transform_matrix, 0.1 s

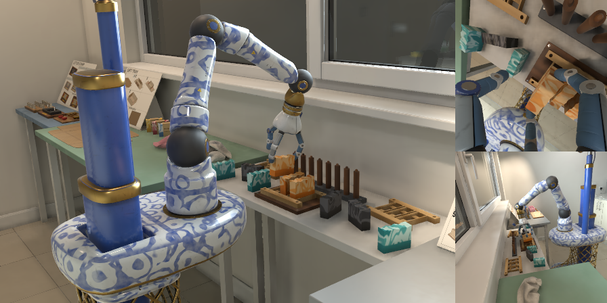R 450 103 136, -11 31 -94, -5 -95 -31, 86, tips 0 -50 146, 45 25 147, -45 25 147. Base. Camera -615 -1195 627, 53 80 -27, 82 -57 -5
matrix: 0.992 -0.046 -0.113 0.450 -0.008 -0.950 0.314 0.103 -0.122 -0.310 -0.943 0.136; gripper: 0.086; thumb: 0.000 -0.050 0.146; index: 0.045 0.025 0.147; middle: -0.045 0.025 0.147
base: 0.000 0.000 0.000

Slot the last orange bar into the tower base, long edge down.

matrix: 0.993 -0.046 -0.105 0.450 -0.011 -0.949 0.315 0.099 -0.115 -0.311 -0.943 0.114; gripper: 0.071; index: 0.032 0.023 0.146; middle: -0.033 0.024 0.146
